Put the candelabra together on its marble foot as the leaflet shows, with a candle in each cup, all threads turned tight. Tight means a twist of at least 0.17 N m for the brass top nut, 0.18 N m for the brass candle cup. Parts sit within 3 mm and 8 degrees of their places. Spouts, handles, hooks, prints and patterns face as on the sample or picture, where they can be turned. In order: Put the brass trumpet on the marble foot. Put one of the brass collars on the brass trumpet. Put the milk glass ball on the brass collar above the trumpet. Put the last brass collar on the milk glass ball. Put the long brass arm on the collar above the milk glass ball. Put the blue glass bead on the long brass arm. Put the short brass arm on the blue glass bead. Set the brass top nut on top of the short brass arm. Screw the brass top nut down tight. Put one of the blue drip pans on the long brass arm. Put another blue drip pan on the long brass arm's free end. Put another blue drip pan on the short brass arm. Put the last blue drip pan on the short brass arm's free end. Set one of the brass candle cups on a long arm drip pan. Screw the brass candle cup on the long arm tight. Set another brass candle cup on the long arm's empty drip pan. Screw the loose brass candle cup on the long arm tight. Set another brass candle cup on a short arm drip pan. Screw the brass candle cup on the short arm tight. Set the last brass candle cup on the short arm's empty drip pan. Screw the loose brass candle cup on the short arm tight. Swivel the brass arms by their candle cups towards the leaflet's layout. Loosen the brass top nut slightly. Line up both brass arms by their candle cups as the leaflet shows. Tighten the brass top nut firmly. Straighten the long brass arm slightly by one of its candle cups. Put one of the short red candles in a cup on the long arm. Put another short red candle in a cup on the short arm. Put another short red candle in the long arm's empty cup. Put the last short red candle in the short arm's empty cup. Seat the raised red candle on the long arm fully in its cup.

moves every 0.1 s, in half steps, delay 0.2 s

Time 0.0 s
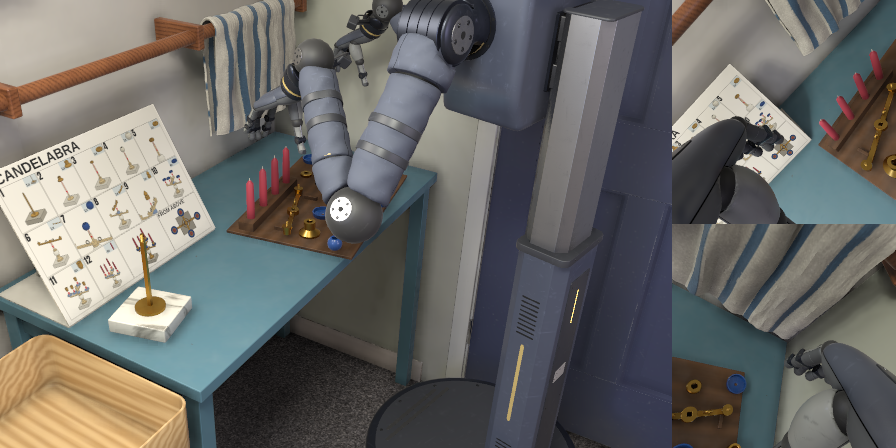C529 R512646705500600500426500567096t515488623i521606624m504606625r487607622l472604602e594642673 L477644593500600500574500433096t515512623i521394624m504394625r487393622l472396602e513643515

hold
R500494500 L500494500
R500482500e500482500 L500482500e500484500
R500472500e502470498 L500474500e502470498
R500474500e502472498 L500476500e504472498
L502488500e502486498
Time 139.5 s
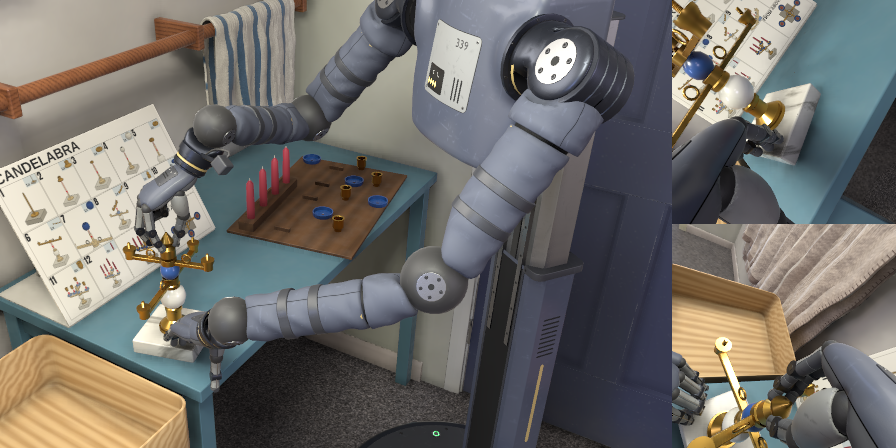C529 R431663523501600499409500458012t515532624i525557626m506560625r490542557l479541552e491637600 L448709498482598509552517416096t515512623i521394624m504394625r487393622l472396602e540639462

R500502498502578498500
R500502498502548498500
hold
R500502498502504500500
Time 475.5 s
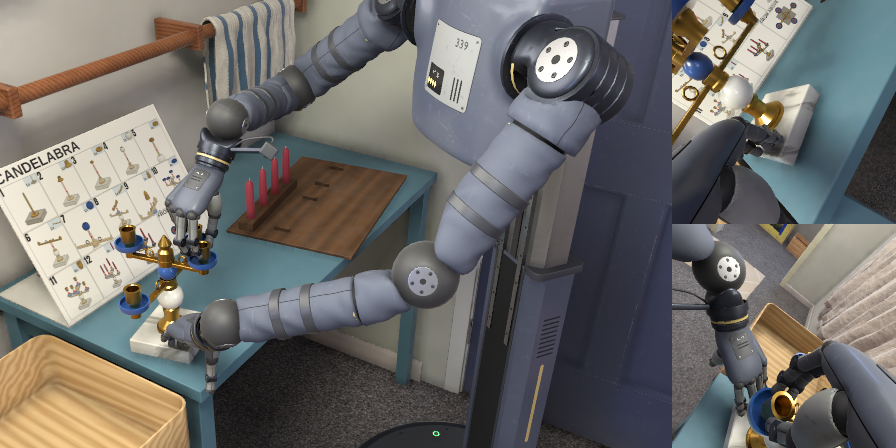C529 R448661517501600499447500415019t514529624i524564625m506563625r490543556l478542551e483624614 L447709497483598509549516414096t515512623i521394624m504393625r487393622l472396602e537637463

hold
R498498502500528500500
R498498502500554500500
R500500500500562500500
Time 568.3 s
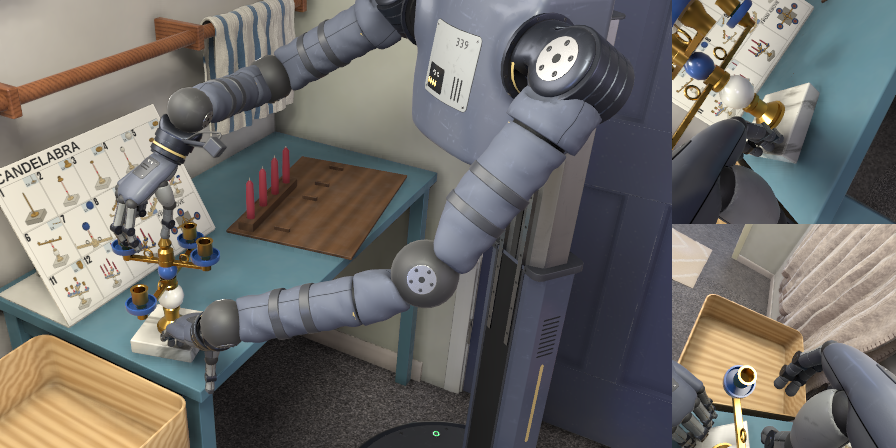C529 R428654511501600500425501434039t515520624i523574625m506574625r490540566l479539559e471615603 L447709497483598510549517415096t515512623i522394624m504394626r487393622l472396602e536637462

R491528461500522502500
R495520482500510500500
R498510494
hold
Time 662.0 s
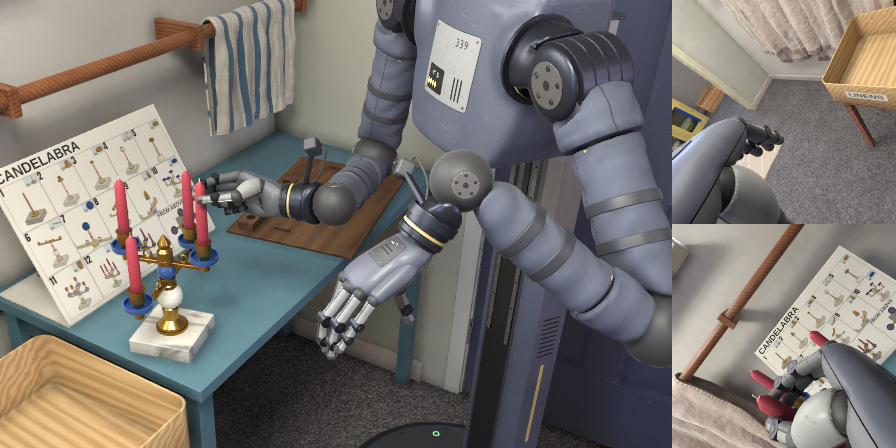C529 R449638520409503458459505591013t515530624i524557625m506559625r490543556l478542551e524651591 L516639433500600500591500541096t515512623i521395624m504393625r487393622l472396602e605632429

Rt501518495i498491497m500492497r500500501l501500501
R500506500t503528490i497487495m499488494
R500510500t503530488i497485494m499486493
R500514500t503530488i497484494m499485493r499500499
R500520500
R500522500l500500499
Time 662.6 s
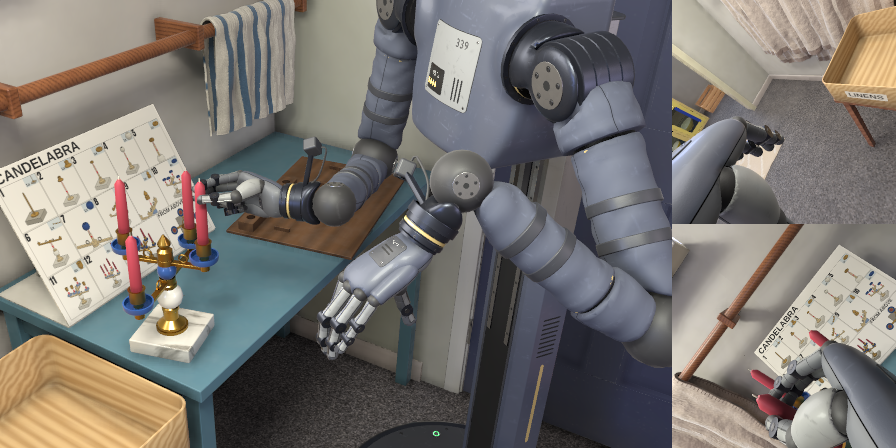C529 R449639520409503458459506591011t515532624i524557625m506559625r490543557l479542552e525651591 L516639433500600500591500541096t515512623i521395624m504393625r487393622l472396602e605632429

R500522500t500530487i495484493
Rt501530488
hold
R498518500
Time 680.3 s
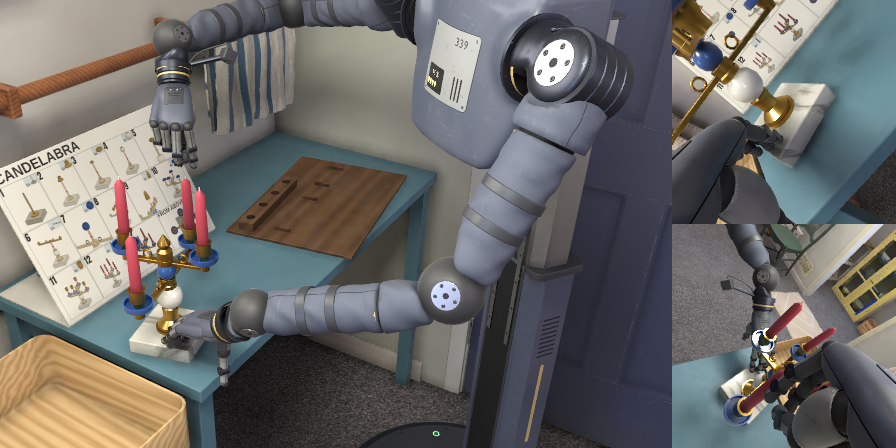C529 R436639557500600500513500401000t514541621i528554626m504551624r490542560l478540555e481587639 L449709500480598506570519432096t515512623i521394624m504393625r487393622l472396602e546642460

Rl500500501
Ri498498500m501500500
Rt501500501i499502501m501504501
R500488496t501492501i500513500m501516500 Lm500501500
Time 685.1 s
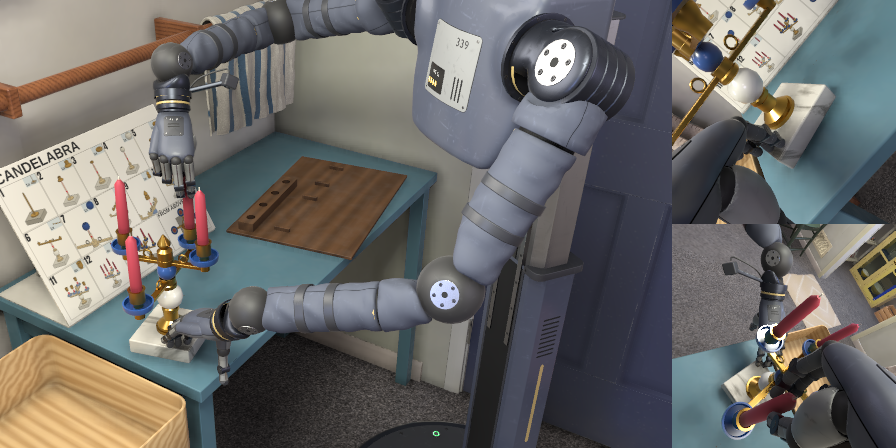C529 R437648547498599512513512402010t515534624i524561626m506558625r490540564l479539558e474593630 L449709500481598505571518432096t515512623i521399625m504394625r487393622l472396602e546642460

R497504512488500499500t502517494m500491496r500500497l500500498
R497504510490500499500t502518493i498488496r500500497l500500498 Li500509502m502503501
Rt502520492i497488496m500490495l500500498
R498504504r500501497l500501498
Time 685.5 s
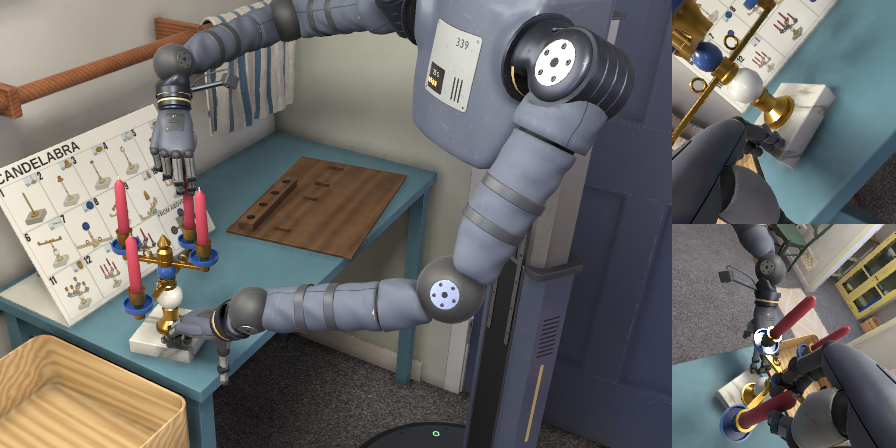C529 R436648549499600501513501401009t516536623i524561625m506558625r490540560l479539554e477593634 L449709500481598505571518432096t515512623i521399625m504394625r487393622l472396602e546642460

Rt502519492 Li500510502
Ri498487495l500501499
hold
R498504504500500498500t503529486i496481493m499485492r499502499l500501499
R498508506t504532483i496480491m498483490
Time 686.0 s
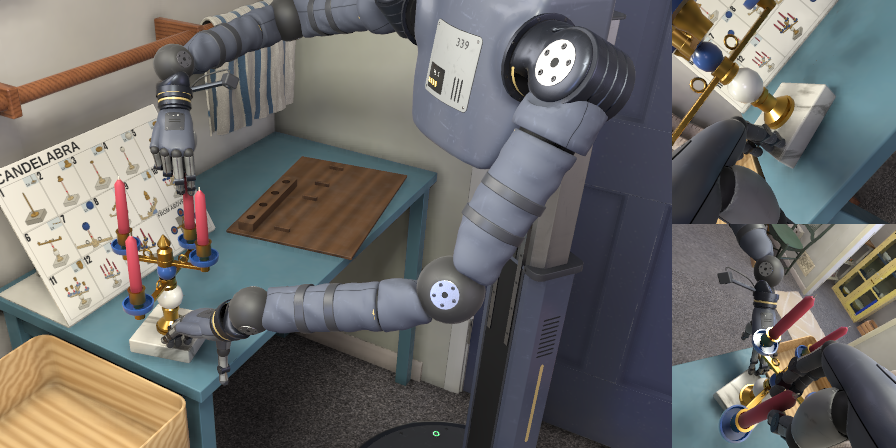C529 R436648549499600499513499401008t516536623i525561625m507558625r490541557l479541552e478593635 L449709500481598505571518432096t515512623i521399625m504394626r487393622l472396602e546642460

R498510506t504533483i496479491m498482490 Lm502503500
R498512506t505533483i495477491r500501499 Li499510502
R498514504i493473488m501500502
R498516504t503532483m500501503
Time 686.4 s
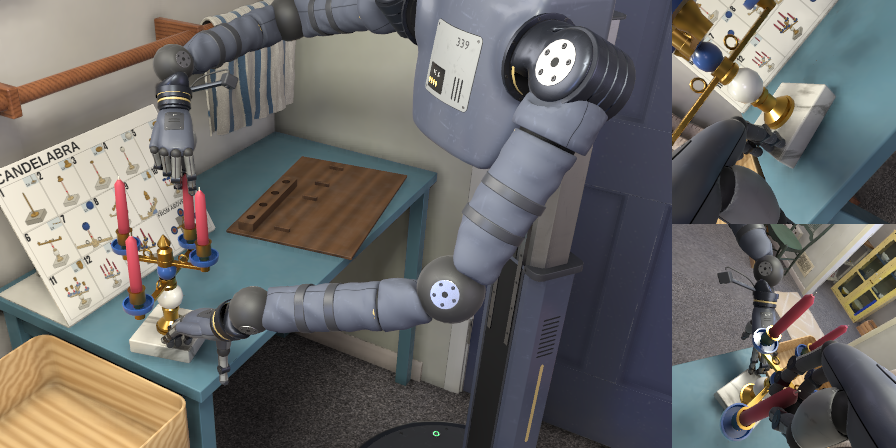C529 R436649550500600498513499401000t516540622i526563625m505545618r490542556l478542551e478593635 L449709500481598505571517432096t515512623i521399625m504394625r487393622l472396602e546642460

Ri498468486m500502503 Lm501502501
R498516504
hold
Rt501530484m500500501
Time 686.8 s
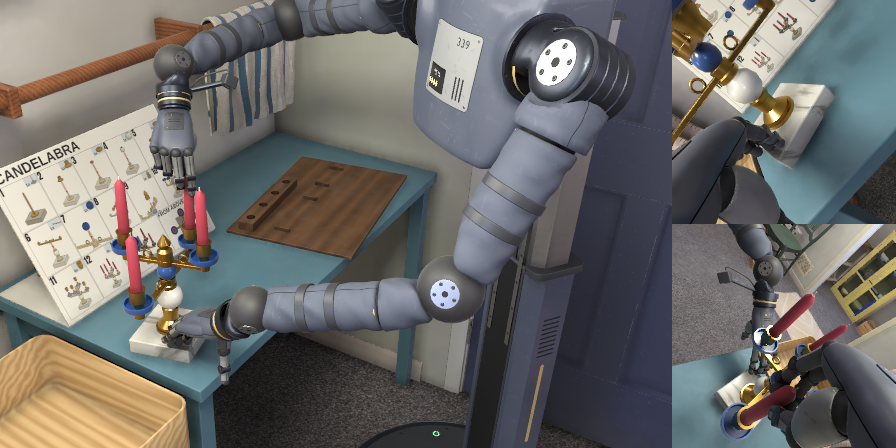C529 R436649550500600498513498401000t518540622i526565626m506546620r490543556l478542551e479593635 L449709500481598505571517432096t515512623i520399625m505394625r487393622l472396602e545642460

Li501510502
R498518504 Lm501501500
R498522506
R496526506i493467485m500502501
R495530508t503531482i494473489m499493495
R497532508 Lm500502501
hold
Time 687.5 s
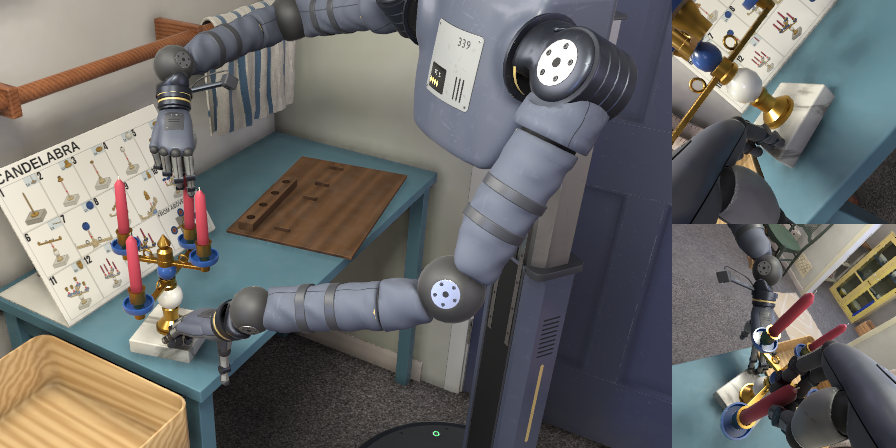C529 R436649550499600498513498401000t517541622i525565626m506546620r490543556l478542551e479593635 L449709500481598505571517432096t515512623i520399625m505393625r487393622l472396602e545641460

hold
Li501511503
hold
R494532506 Li501510502
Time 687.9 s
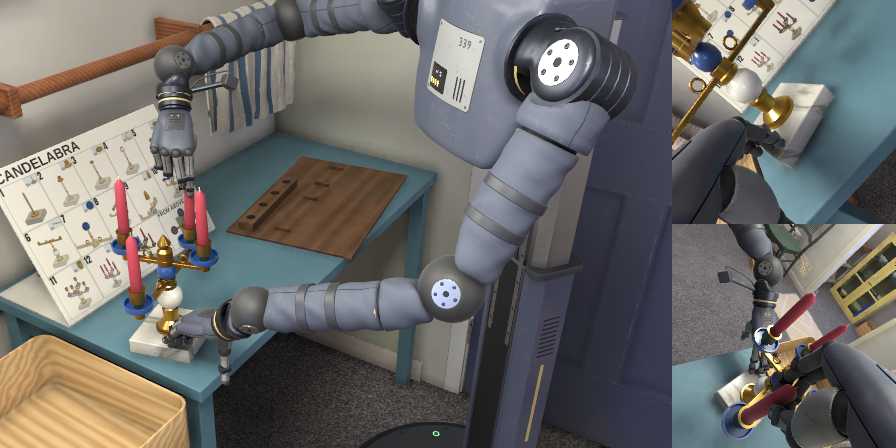C529 R436649551500600497513498401000t518541622i523566627m506545619r490543556l478542551e479593635 L449709500481598505571517432096t515512623i520399625m504393625r487393622l472396602e545641460

R493536508 Li501509502
R493538508
R493540508 Li501508502
R493540508
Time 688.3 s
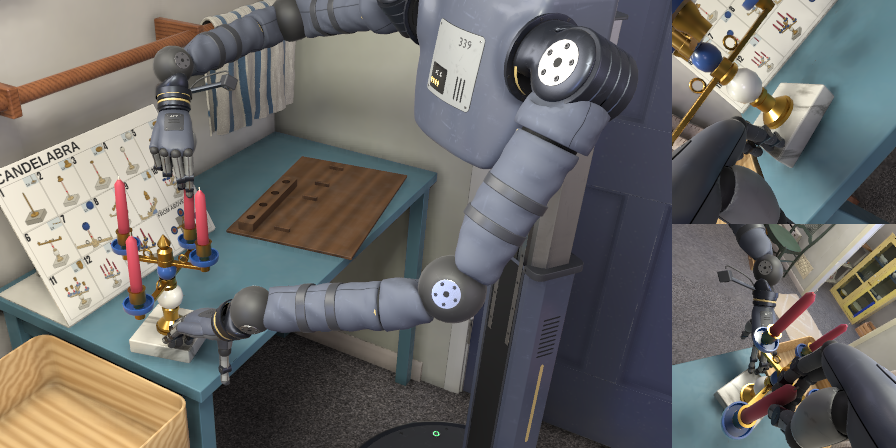C529 R436650551500600497513497401000t518541622i523566627m506545619r490543556l478542551e479593635 L449709500481598505571517432096t515512623i520399626m504393626r487393622l472396602e545641460

hold
Li502508502
hold
Lm500503500
R495538508
R495542508
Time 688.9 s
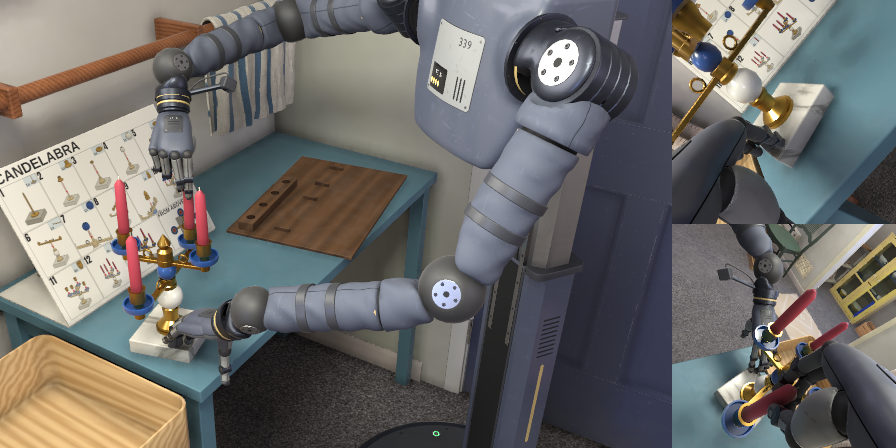C529 R435651551500600497513497401000t519541622i522567627m506545619r490543556l478542551e479593635 L449709500481598505571517432096t515512623i521398625m504393625r487393622l472396602e545641460

R498544506
R498546506
R495546508
R495546508 Li501507502
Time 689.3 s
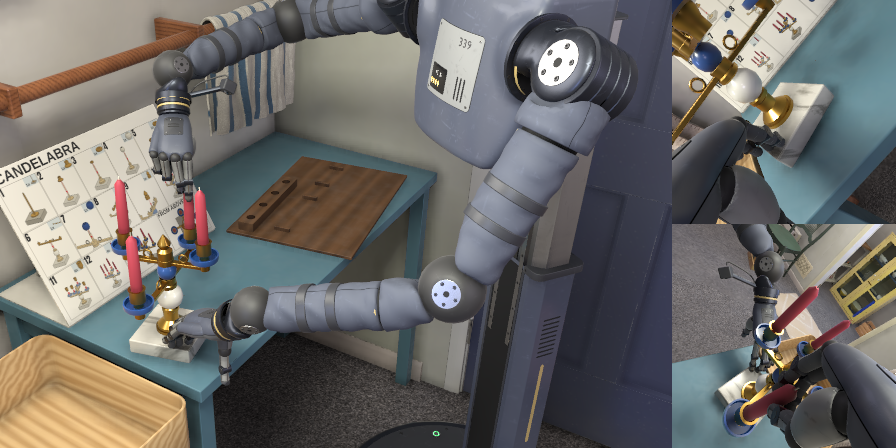C529 R435652551500600497513497401000t519541622i522567627m506545619r490543556l478542551e479594635 L449709500481598505571517432096t515512623i521398625m504394625r487393622l472396602e545641460

R498546506
Lm500503501
Li502507501
Li502506501
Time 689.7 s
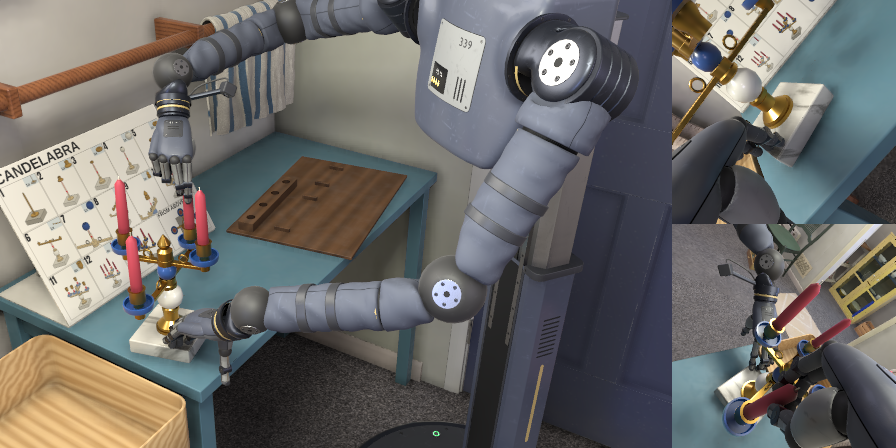C529 R435653551499600497513497401000t519541621i522567627m506545619r490543556l478542551e479594635 L449709500481598505571517432096t515512623i521398625m504394625r487393622l472396602e545641460

hold
R499546508 Li501507502
R499548508 Li501508502
R499550508 Li501509502
Li501508502
Li501509502
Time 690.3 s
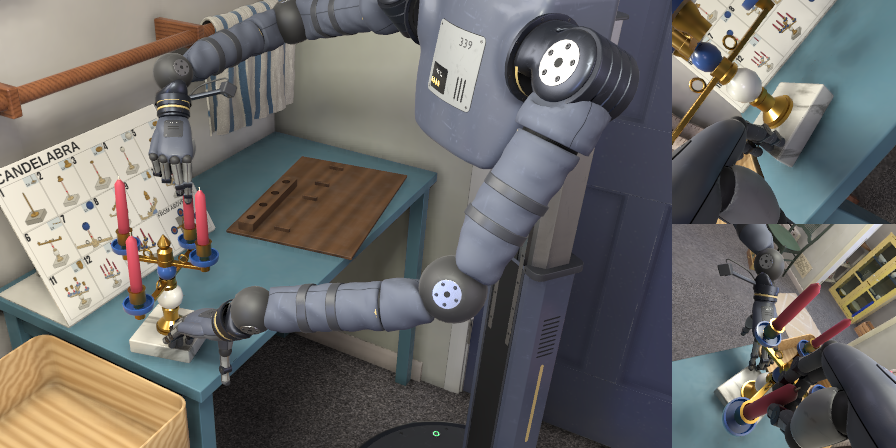C529 R435653551499600497513497401000t519541621i522567627m506545619r490543556l478542551e479594635 L449709500481598505571517432096t515512623i521399625m504394625r487393622l472396602e545641460

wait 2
R500538506 Li501510502
R500528504
R500516502504500500500
R500506502 Li500509502
R498500500 Lm500501500
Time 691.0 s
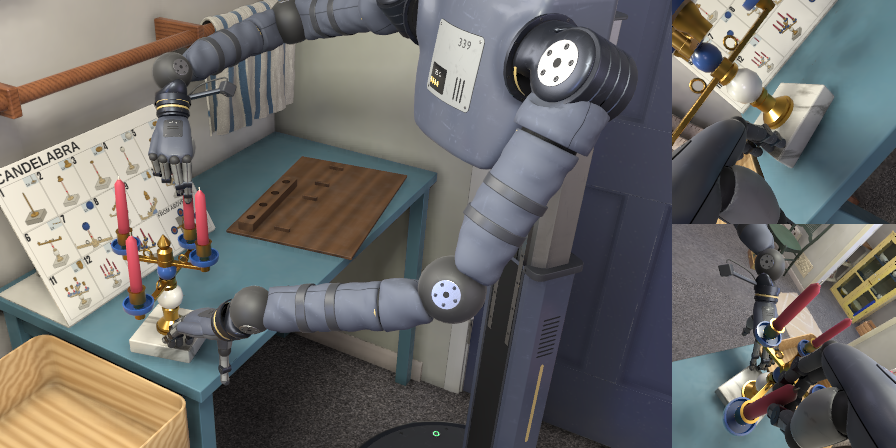C529 R435653551500600497513498401000t519541621i522567627m506545619r490543556l478542551e479594635 L449709500481598505571517432096t515512623i522400626m504395625r487393622l472396602e545642460

R496498498
R496496498 Lm500499500
Li499509502
hold
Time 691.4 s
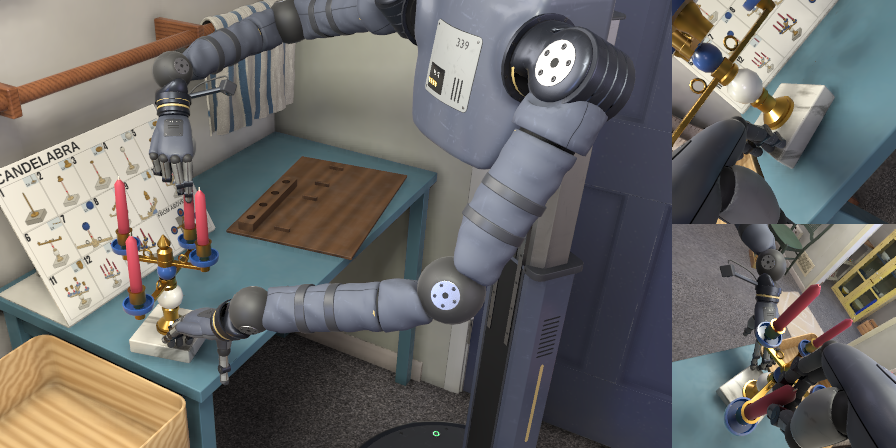C529 R435652551500600498513498401000t519541622i522567627m506545619r490543556l478542551e479594635 L449709500481598505571517431096t515512623i522400626m504395625r487393622l472396602e546642460

hold
R496498496t500517493i500485496m499498499 Li500508501m500498500
R494498494t500500499i500499500m500499500
R495498492t500499500i499501500m500501500 Li500508502
R497500492t500498500i499503500m501503500 Li499511503
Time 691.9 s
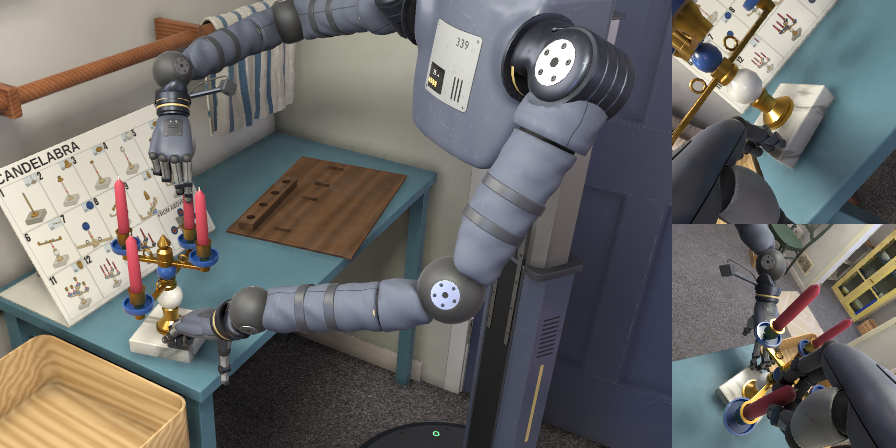C529 R435652551499600499513499401000t519540622i523567627m506545619r490543556l478542551e479594635 L449709500481598505571517431096t515512623i521400626m504395625r487393622l472396602e546642460

R498500494t500498500i499504500m501504500 Lm500497500
R500500498t498492500i500506499m502515502r500499502l500499501 L502514498i500508501
R500496500t497480501i500511498m502528504r500497503l501497503 L504506496i500507501m500499500
R500492500t497478502i501512499m501533504r500498506l501498505 L506496494i500505501m500501500
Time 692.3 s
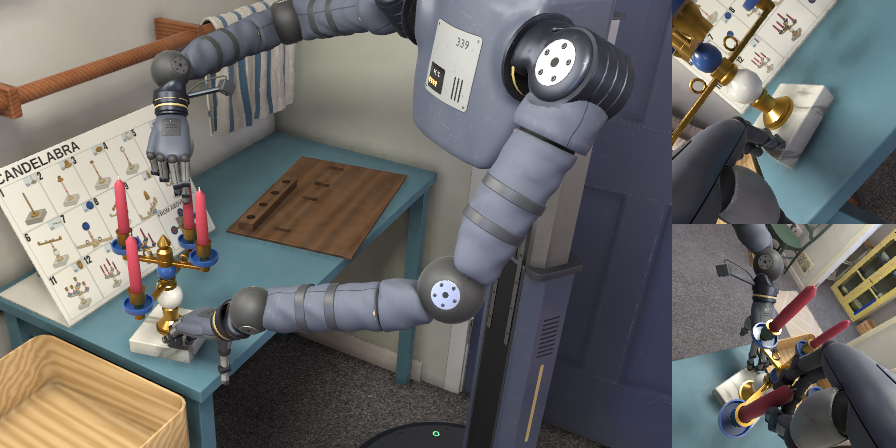C529 R434651550499600498513499401008t519536622i522571627m507548619r490543556l478542551e478594634 L449709500481598505571517431096t515512623i520401626m504393625r487393622l472396602e546642460

R500482498i501506500m501527503r500499504 L507484492
R502472498t499493501i501500500m499510502r500500503l500500502 L509470485
R502458500t499498500m498500501r500500502l500500502 L523458464i501494499
R500446500m498496501r500500502l501499502 L537454441i501490497
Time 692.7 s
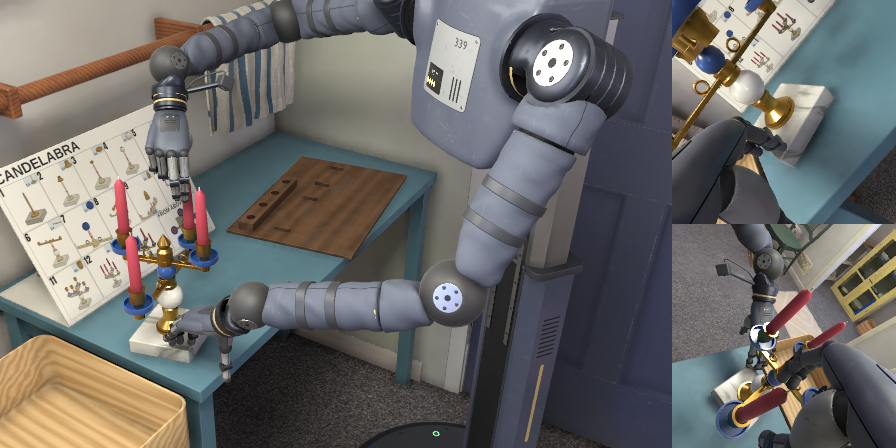C529 R434649550499600499513499401051t516516624i523583626m508581624r490540561l479539555e478593634 L450707500483598504571515431096t515512623i520405627m504393625r487393622l472396602e547642459

R500442500r500500502l501500502 L546456425500496498500i501490497
R504440502r500500502l500500502 L552460422500492498500
R515440515r500500502 L554456426500486498500
R528442528500502498500r500500502 L557452432500482496500
